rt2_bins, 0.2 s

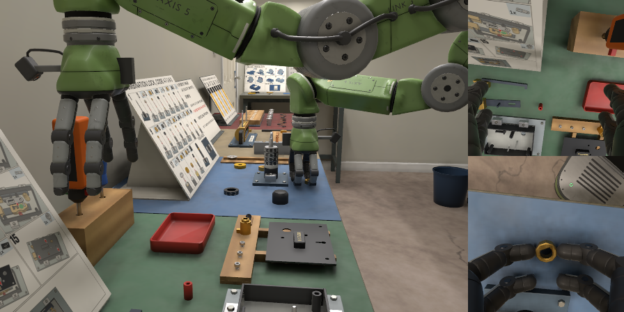R 350 -167 -2, 0 0 -100, -58 81 0, 20, tips 19 -17 131, 18 19 131, -18 19 131, -18 -19 131. L 344 435 178, 0 0 -100, 54 -84 0, 126, tips 18 74 147, 18 -74 147, -18 -74 147, -18 74 147. Base. Camera -80 744 306, 56 -80 -23, -82 -58 -1

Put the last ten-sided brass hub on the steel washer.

0 128 128 128 128 128 128 226 128 129 128 128 125 128 128 125 128 128 131 128 128 128 128 128 128 128 0 128 128 128 128 128 128 128 128 128 128 128 128 128 128 128
